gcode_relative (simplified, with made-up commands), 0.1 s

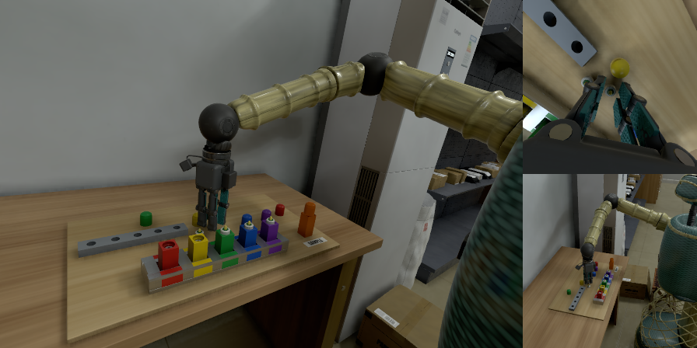R 653 129 43, 0 -1 -100, 40 -92 0, 25. Camera 162 448 355, 69 -65 -30, -65 -75 13

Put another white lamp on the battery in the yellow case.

G91 G1 X0.1 Y-0.2 Z-2.2
